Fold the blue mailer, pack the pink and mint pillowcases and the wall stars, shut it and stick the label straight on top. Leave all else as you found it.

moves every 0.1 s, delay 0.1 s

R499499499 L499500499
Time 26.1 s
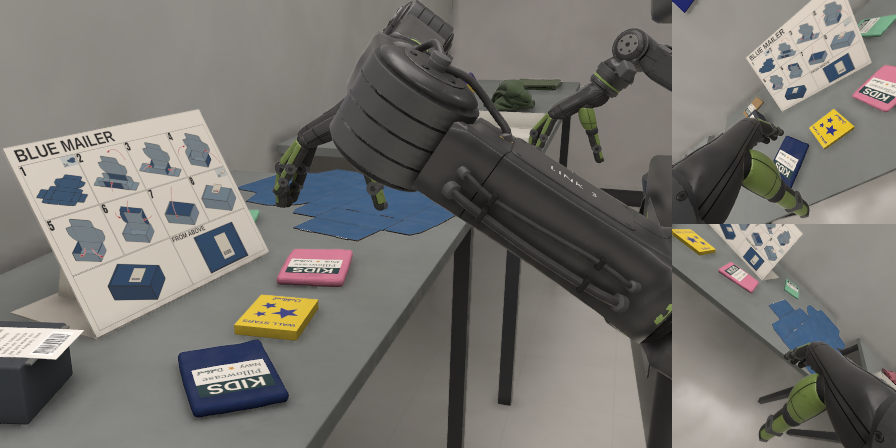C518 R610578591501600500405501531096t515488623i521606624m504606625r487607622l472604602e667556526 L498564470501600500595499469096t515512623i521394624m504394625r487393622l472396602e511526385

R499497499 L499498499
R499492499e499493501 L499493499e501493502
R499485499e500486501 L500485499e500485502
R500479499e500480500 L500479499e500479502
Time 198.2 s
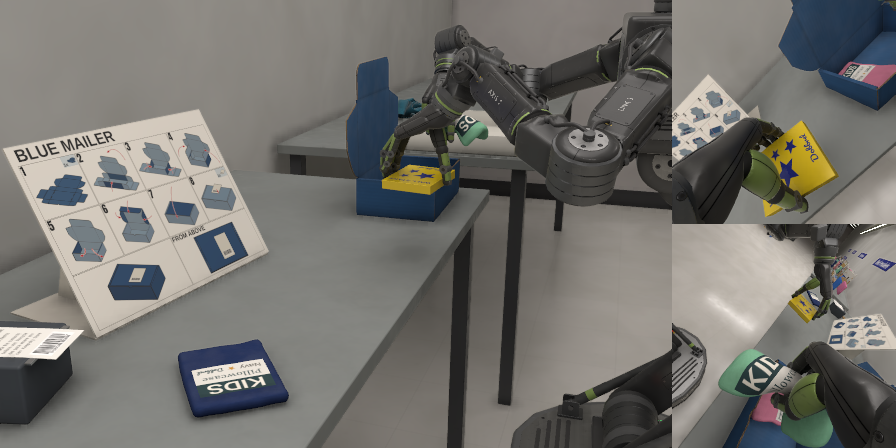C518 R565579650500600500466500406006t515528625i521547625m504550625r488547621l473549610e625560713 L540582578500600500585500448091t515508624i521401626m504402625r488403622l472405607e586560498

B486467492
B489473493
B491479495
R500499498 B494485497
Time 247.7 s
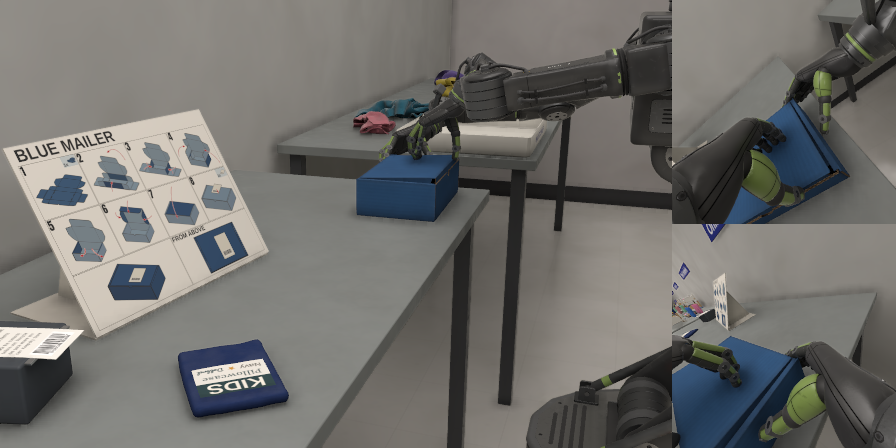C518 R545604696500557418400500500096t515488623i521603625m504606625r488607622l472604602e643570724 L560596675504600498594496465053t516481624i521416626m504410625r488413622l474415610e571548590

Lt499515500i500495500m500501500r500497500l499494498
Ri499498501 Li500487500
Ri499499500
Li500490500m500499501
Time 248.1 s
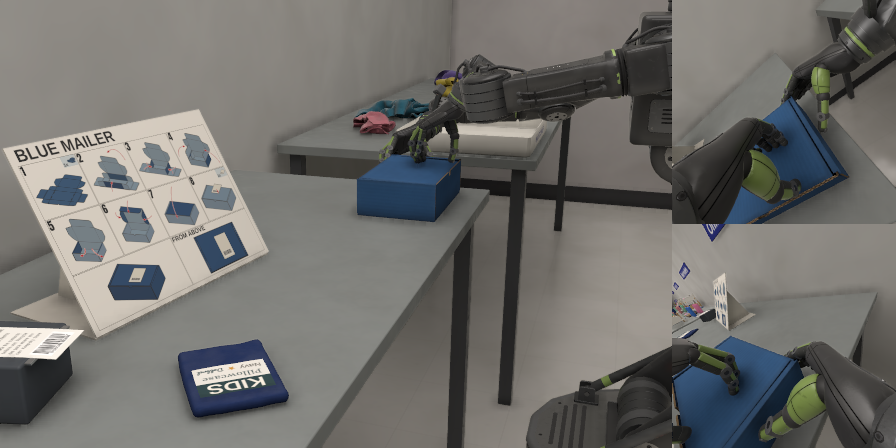C518 R546604696500557418400500500096t515488623i521604625m504606625r488607622l472604602e643570724 L560596675505600498593494465065t515493624i521414626m504411625r488411622l473413610e571549590

Ri500498500 Li500493500
Li500493499l499496499
hold
Ri501500500
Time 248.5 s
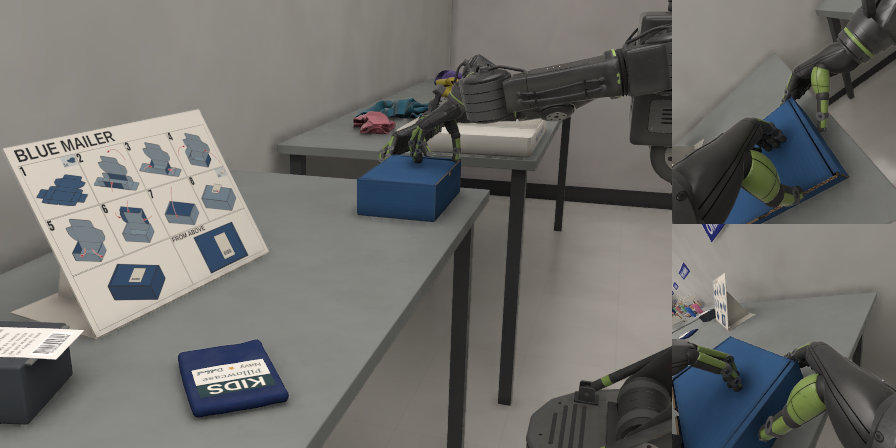C518 R545604696500557418400500500096t515488623i520603625m504606625r488607622l472604602e643570724 L560596675505600498594494465071t515496624i521407625m504412625r488410622l473410609e571548590

Li500502500
Ri501502499 Li500504500m500497500
hold
Ri500502499
Ri500502499 Li500501501m500496501
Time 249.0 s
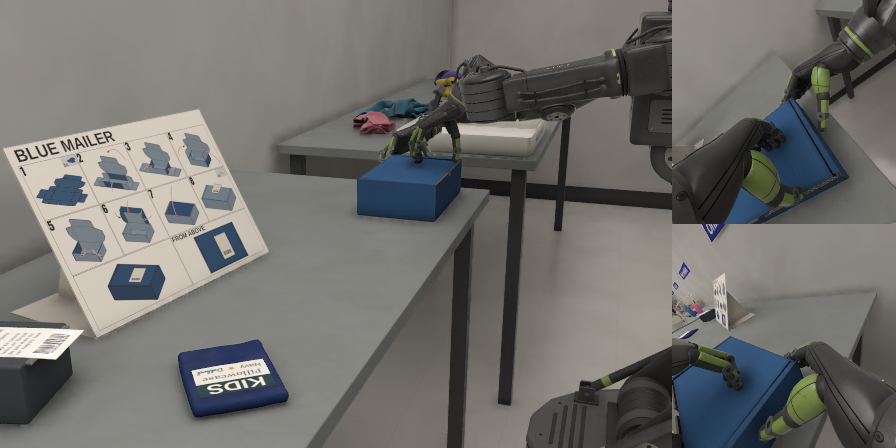C518 R545604696500557418400500500096t515488623i521604625m504606625r488607622l472604602e643570724 L560596675505600498594494465070t515496624i521410625m504412625r488410622l473409609e571548590

Ri500503499
Li500502501
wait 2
L498497498m500496501
L495493497501500501500i501503500
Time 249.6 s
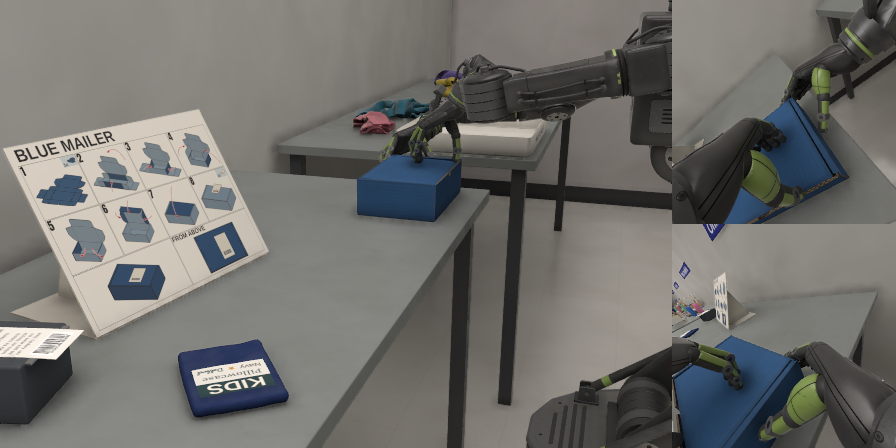C518 R546604696500557418400500500096t515488623i521606624m504606625r488607622l472604602e643570724 L560596675505600498594494465070t515496624i521410626m504411625r488410622l473409609e571548590

Ri500499500 L491492497501501503500i501501500m500498500
Ri500499500 L491495496502501504500m500502499
Ri500501500 L493500496502501505500i500499500m500503499
L496505497503501507500
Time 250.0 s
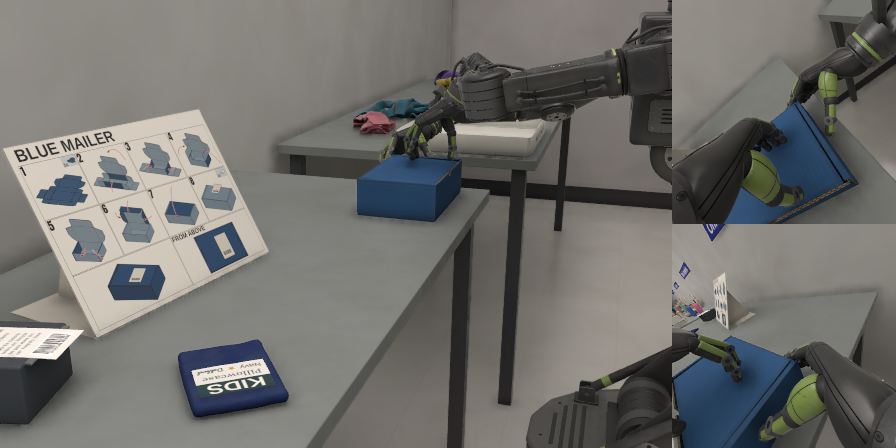C518 R545604696500557418400500500096t515488623i521603625m504606625r488607622l472604602e643570724 L556594674501600500593499464070t515496624i522412626m504409625r488410622l473409609e570548587

Ri500504499 L499510498503500508500
L501511498503500507500
L502508498
hold
